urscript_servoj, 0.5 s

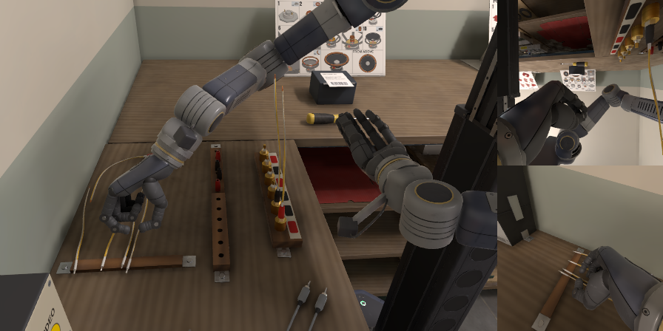R joints 17 50 -79 77 24 -49 72, 573 63 40, 4 43 -90, 100 1 5, 4, tips 18 33 106, 18 61 108, 6 43 74, -10 40 66, -21 39 60. L joints -42 -46 20 127 106 -65 119, 202 -12 196, 34 -82 46, 48 57 66, 0, tips 15 -41 123, 22 -51 126, 4 -50 125, -12 -51 122, -27 -53 109. Torso joints 628. Base. Camera 466 542 493, -14 -82 -56, -99 15 3
servoj([0.3015, 0.8751, -1.3743, 1.3369, 0.4138, -0.8595, 1.2595]) # right
rq_move(244) # right
set_thumb([0.018, 0.033, 0.106]) # right
set_index([0.018, 0.061, 0.108]) # right
set_middle([0.006, 0.043, 0.074]) # right
set_ring([-0.010, 0.040, 0.066]) # right
set_little([-0.021, 0.039, 0.060]) # right
servoj([-0.7275, -0.8008, 0.3448, 2.2155, 1.8414, -1.1389, 2.0771]) # left
rq_move(255) # left
set_thumb([0.015, -0.041, 0.123]) # left
set_index([0.022, -0.051, 0.126]) # left
set_middle([0.004, -0.050, 0.125]) # left
set_ring([-0.012, -0.051, 0.122]) # left
set_little([-0.027, -0.053, 0.109]) # left
set_torso([0.628])
set_base([0.000, 0.000, 0.0000])

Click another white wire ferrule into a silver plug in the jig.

servoj([0.1800, 0.8978, -1.3312, 1.2120, 0.4106, -0.8836, 1.3380]) # right
rq_move(245) # right
set_thumb([0.017, 0.033, 0.107]) # right
set_ring([-0.010, 0.040, 0.065]) # right
set_thumb([0.015, -0.044, 0.123]) # left
set_index([0.021, -0.048, 0.125]) # left
set_middle([0.005, -0.049, 0.124]) # left
set_base([0.000, 0.000, -0.0001])
